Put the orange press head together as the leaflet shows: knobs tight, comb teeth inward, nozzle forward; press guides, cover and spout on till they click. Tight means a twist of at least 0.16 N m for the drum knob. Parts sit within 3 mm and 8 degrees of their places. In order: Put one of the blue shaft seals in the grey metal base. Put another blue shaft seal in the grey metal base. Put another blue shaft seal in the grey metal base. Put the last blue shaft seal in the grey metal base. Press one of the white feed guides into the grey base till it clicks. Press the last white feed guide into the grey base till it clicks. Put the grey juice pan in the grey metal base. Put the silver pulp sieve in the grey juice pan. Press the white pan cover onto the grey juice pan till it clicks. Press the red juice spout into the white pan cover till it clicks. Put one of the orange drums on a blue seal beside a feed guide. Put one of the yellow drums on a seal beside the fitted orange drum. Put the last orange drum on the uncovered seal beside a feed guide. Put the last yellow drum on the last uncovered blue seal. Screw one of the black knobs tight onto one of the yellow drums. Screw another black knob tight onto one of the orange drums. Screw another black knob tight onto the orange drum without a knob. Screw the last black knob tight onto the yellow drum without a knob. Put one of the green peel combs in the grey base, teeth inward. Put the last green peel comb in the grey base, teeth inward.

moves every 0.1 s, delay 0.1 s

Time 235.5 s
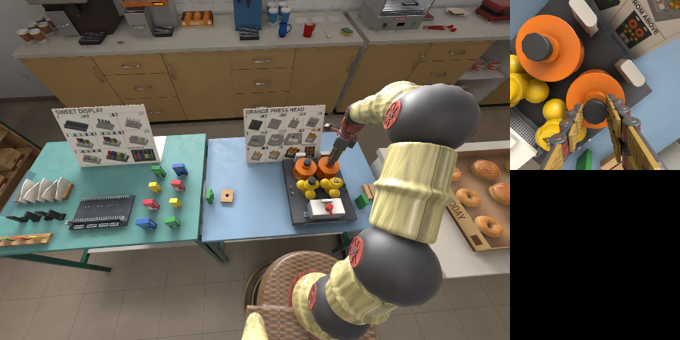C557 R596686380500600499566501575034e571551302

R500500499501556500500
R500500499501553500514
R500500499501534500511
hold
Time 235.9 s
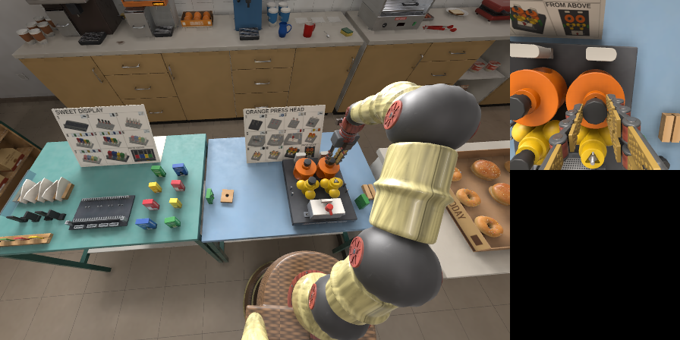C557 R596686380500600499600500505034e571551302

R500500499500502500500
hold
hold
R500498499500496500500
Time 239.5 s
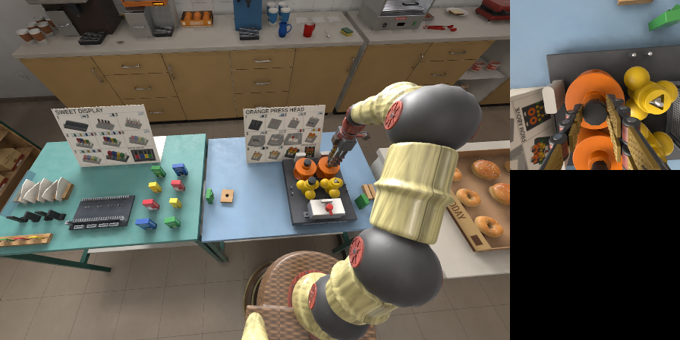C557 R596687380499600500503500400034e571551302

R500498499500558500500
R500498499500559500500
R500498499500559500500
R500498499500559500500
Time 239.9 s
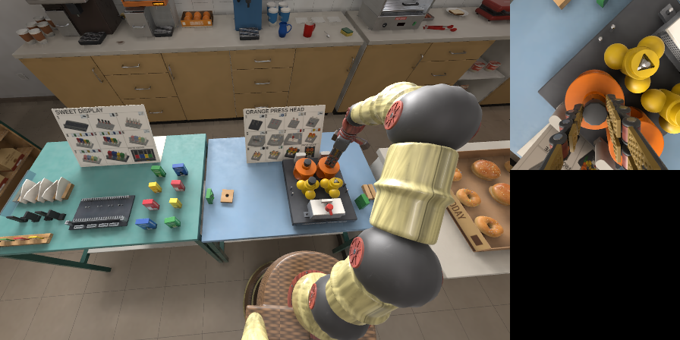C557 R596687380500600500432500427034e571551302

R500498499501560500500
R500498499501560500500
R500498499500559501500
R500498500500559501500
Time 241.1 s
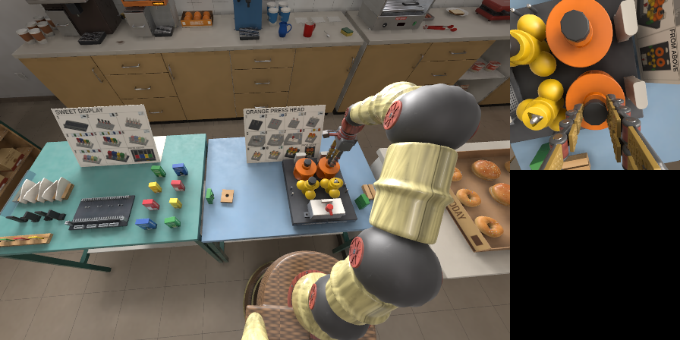C557 R596687380500600499522501597034e571551302

R501498499501559500500
R501498498501559500500
R501498498500559500500
R501498498500555500515
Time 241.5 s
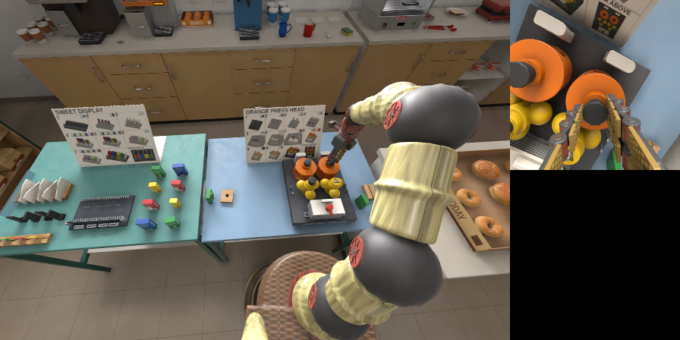C557 R596687380500600499589500545034e571551302

R501498498500535500511
R500498498500513500500
R500498498500502500500
hold
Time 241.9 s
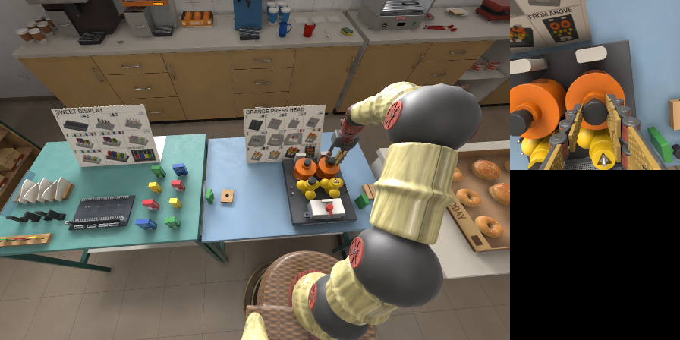C557 R596687380500600500600500494034e571551302

hold
R500499499500496500500
R500499500500476500500
R500498499500454500500
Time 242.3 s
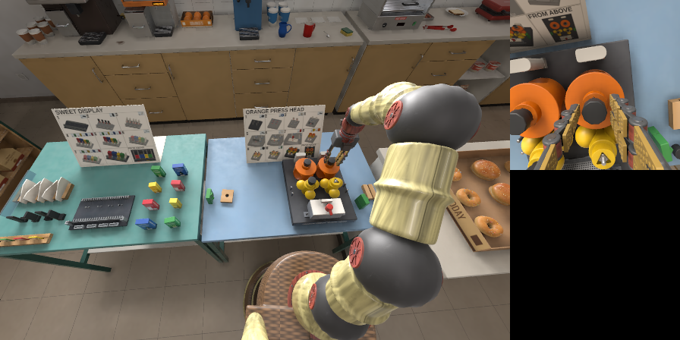C557 R596687380500600500600500496045e571551302

R500498499500443499500
R500498499500441499500
R499499499500441500500
R499498499500441500500
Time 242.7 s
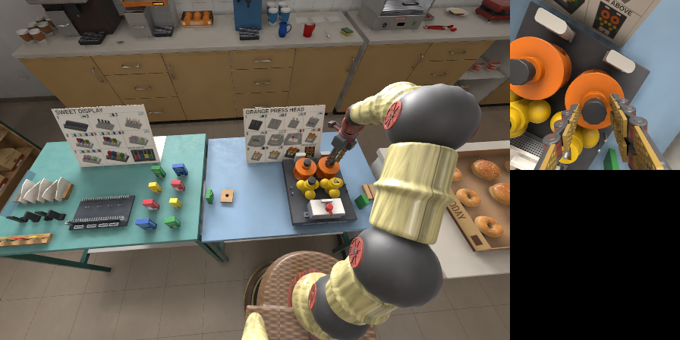C557 R596687380501600500576500565045e571551302

R500498498500441500500
R500498498500441499500
R500499499500441499500
R500499499500441500500
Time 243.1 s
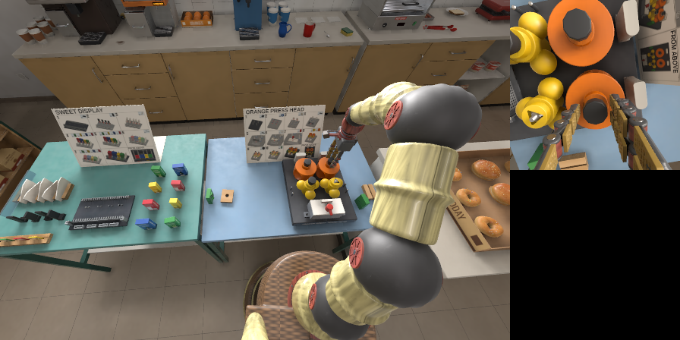C557 R596687380501600500498500600045e571551302

R500498499500442500500
R500498499500442500500
R500498499500441499500
R500499499500441499500
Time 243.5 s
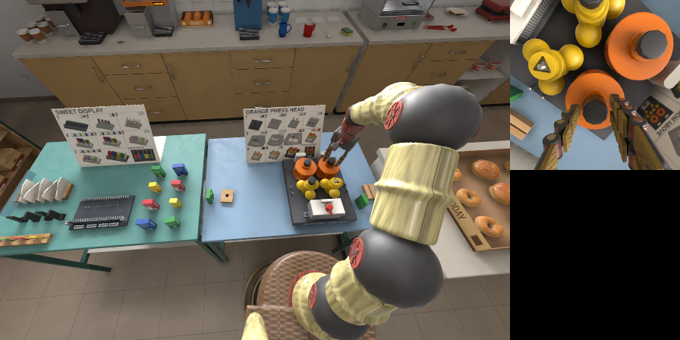C557 R596687380500600500423500564045e571551302

R500498499500441500500
R500498499500441500500
R500498499500441499500
R499499499500441499500
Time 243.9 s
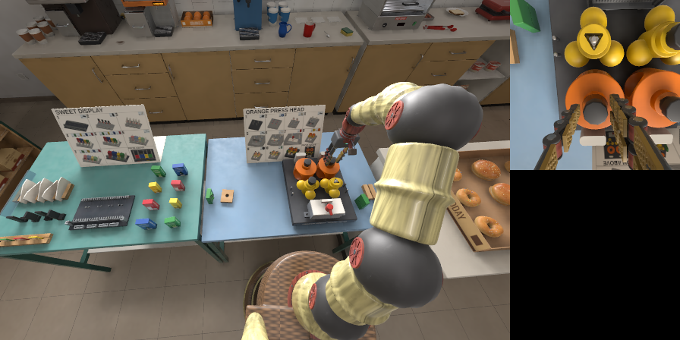C557 R596687380500600500402500482045e571551302

R499499499500441500500
R500498499500442500500
R500498499500442500500
R500498499500445499480
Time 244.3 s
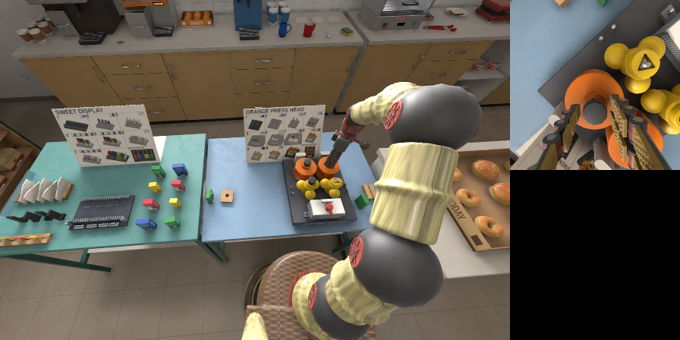C557 R596687380499600500450500413045e571551302

R500499499501464500500
R500499499501485500500
hold
hold
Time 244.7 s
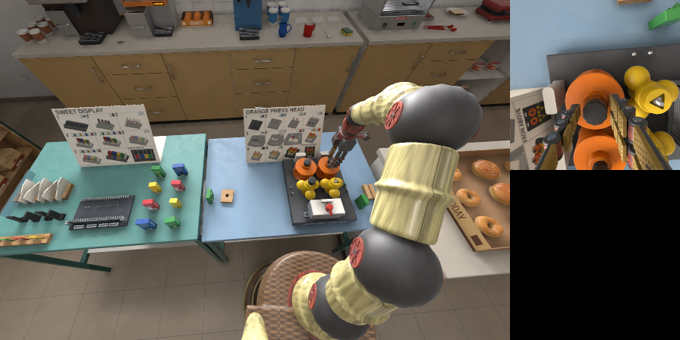C557 R596687380499600500502500400042e571551302

hold
R499498499500500500500
hold
hold
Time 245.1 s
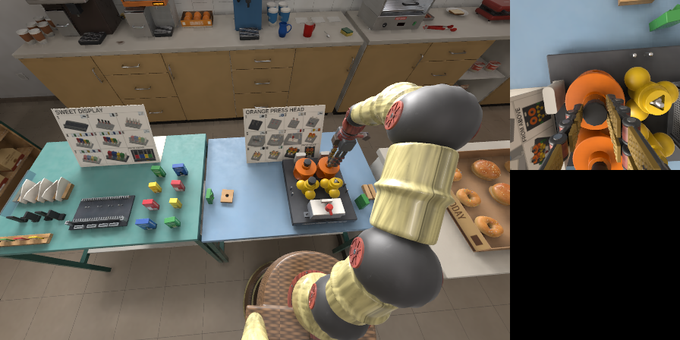C557 R596687380500600500503500400034e571551302

R499498499500524500500
R499498499500549500500
R499498499500559501500
R499498499500559501500
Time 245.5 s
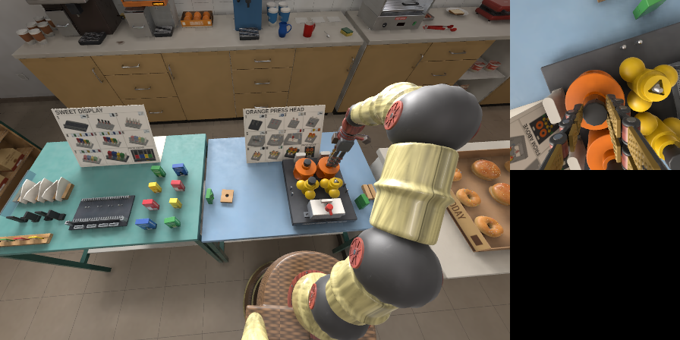C557 R596687380500600500469500405033e571551302

R499498499500559501500
R500498499500559501500
R500498500500559501500
R500498500501559501500
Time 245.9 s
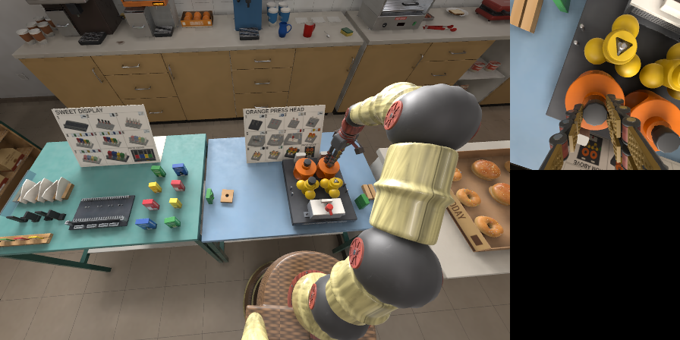C557 R596687380501600500407501462033e571551302

R500498500501559501500
R500498500501559501500
R500498500501560501500
R501498500501560501500
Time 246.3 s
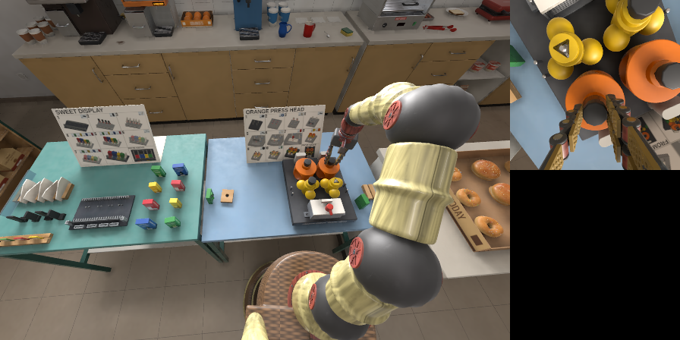C557 R596687380501600500412501547033e571551302

R501498500501559501500
R501498499502559501500
R501498499502559500500
R501498499502559500500
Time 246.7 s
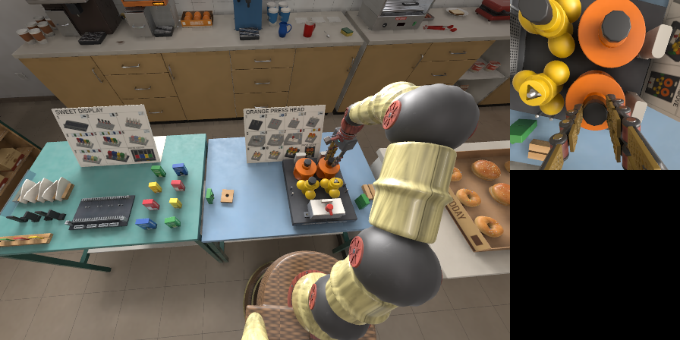C557 R595687380501600499479501598033e571551302

R501498499501559500500
R501497499501560500500
R501497498501560500500
R501497498501559500500
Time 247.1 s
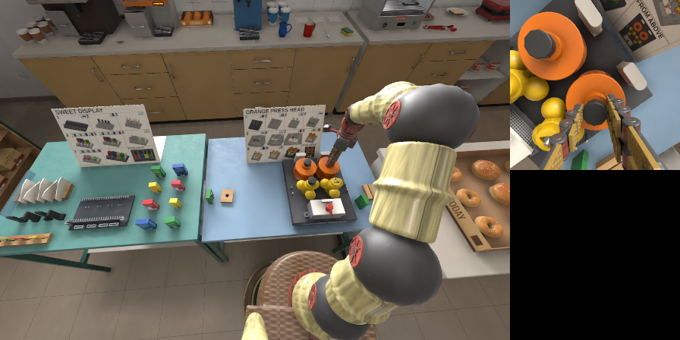C557 R595687380500600499562501579034e571551302

R501497498501559499500
R501497498500555499514
R501497498500535500511
hold
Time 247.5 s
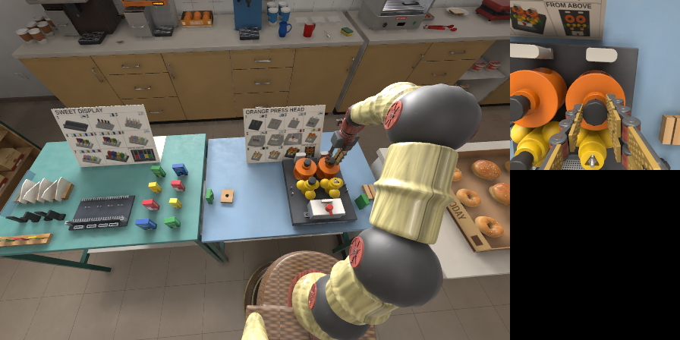C557 R596687380499600500600501505034e571551302

R500497498500502499500
hold
hold
R500500499500496500500
